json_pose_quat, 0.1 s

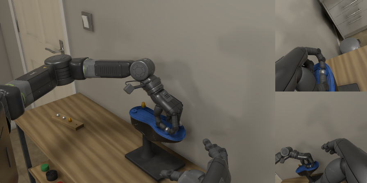R 463 -99 356, -21 95 -22, 93 27 25, 96, tips 15 -12 123, 21 106 124, 4 106 125, -13 107 122, -28 104 102. L 537 246 205, 0 0 -100, -63 77 0, 3, tips 19 -33 107, 28 -57 108, 7 -45 63, -11 -43 55, -22 -42 51. Base. Camera 246 -622 785, 20 88 -43, 97 -24 -6
{"right": {"position": [0.463, -0.099, 0.356], "rotation": [0.433, -0.407, -0.667, -0.450], "gripper": 0.096, "thumb": [0.015, -0.012, 0.123], "index": [0.021, 0.106, 0.124], "middle": [0.004, 0.106, 0.125], "ring": [-0.013, 0.107, 0.122], "little": [-0.028, 0.104, 0.102]}, "left": {"position": [0.537, 0.246, 0.205], "rotation": [0.001, 0.336, -0.942, 0.002], "gripper": 0.003, "thumb": [0.019, -0.033, 0.107], "index": [0.028, -0.057, 0.108], "middle": [0.007, -0.045, 0.063], "ring": [-0.011, -0.043, 0.055], "little": [-0.022, -0.042, 0.051]}, "base": [0.000, 0.000, 0.000]}

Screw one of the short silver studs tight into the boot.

{"right": {"rotation": [0.433, -0.406, -0.667, -0.450]}, "left": {"position": [0.536, 0.245, 0.203], "rotation": [0.002, 0.336, -0.942, 0.000], "gripper": 0.000, "thumb": [0.020, -0.036, 0.105], "index": [0.023, -0.052, 0.105], "ring": [-0.011, -0.044, 0.055]}}
